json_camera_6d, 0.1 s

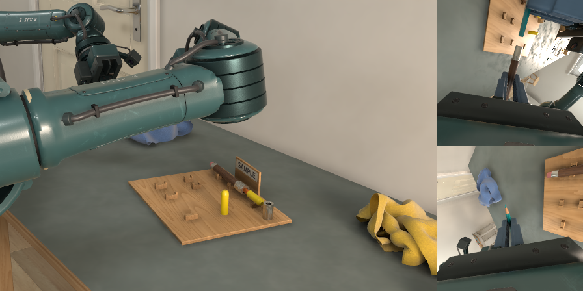R -82 -71 1135, -38 46 80, 33 88 -35, 7. L -189 -53 1082, 33 88 -34, 38 -45 -81, 13. Base. Camera 1226, 3 -94 -33
{"right": {"position": [-0.082, -0.071, 1.135], "rotation": [0.863, -0.129, 0.489, 0.328, 0.878, -0.348], "gripper": 0.007}, "left": {"position": [-0.189, -0.053, 1.082], "rotation": [0.863, -0.138, 0.487, 0.382, -0.453, -0.806], "gripper": 0.013}, "base": [0.000, 0.000, 0.000]}

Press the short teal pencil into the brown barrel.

{"right": {"position": [-0.082, -0.071, 1.134], "rotation": [0.860, -0.129, 0.493, 0.331, 0.878, -0.347], "gripper": 0.000}, "left": {"position": [-0.189, -0.053, 1.082], "rotation": [0.862, -0.138, 0.487, 0.382, -0.453, -0.806], "gripper": 0.000}, "base": [0.000, 0.000, 0.000]}
